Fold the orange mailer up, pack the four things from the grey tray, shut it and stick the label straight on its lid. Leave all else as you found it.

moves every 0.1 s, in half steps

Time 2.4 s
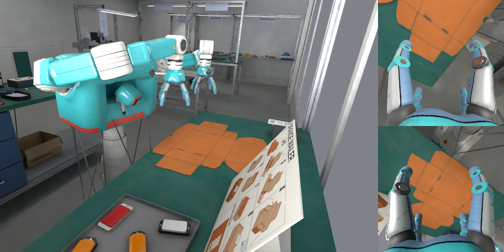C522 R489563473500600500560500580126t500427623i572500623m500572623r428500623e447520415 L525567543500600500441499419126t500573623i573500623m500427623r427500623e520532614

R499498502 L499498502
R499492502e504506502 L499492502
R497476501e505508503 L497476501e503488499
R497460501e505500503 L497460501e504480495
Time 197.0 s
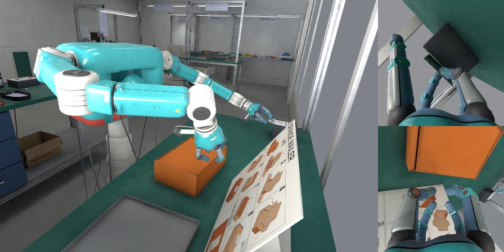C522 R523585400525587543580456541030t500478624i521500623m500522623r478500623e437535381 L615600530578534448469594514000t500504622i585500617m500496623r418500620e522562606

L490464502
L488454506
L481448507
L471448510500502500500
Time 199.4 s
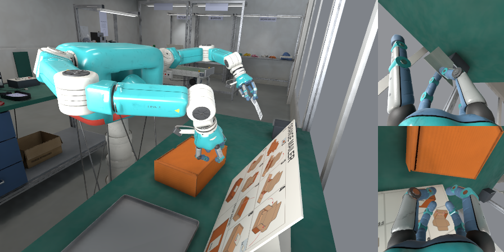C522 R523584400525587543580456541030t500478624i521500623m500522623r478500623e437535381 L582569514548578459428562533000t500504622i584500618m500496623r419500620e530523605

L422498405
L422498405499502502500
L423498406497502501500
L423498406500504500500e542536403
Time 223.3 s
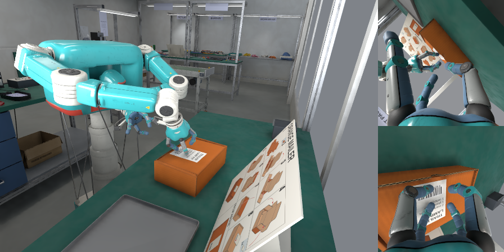C522 R501596435526587542592465515042t500472624i527500623m500527623r473500624e415540416 L463591461569533436471594518024t500519623i591500613m500482623r404500609e491560525

R494466495
R490448493t500500499r498500500
R473438487t500506498r504500498
R453436478r506500498
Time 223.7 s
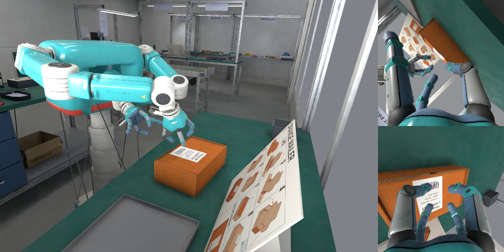C522 R498587433526587542592464515046t500468624i527500623m500527623r467500625e411535411 L464591461569533436471594518024t500519623i591500613m500482623r404500609e491560525

R428446470t500504499
R410458466e411474435
R400468463t500501500e409476441
R407472467r501500500e412480453
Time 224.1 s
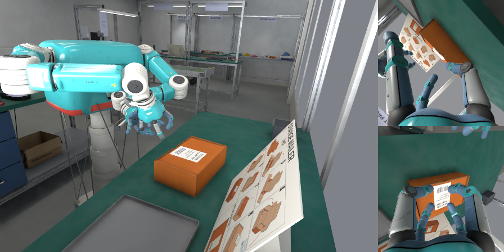C522 R477576425527587542592464515042t500472623i527500623m500527623r472500623e393529398 L463591461569533436471594518024t500519623i591500613m500482623r404500609e491560525

R442482481
R479494497
R499498502
hold
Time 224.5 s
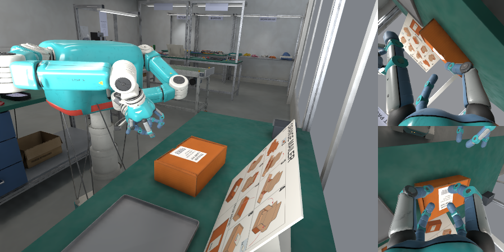C522 R473575423526587543592464515042t500472623i527500623m500527623r472500623e386528394 L464591461569533436471594518024t500519623i591500613m500482623r404500609e491560525

hold
hold
hold
hold
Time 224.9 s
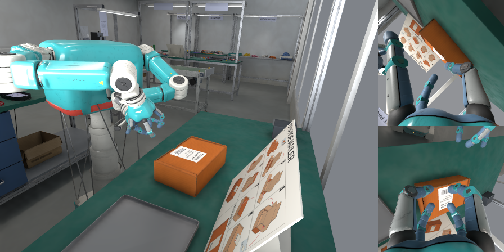C522 R473575423526587543592464515042t500472623i527500623m500527623r472500623e386528394 L464591461569533436471594518024t500519623i591500613m500482623r404500609e491560525

hold
hold
hold
hold
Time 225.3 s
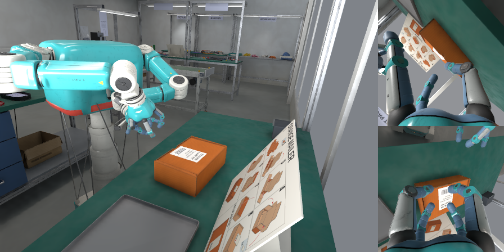C522 R473575423526587543592464515042t500472623i527500623m500527623r472500623e386528395 L463591461569533436471594518024t500519623i591500613m500482623r404500609e491560525

done
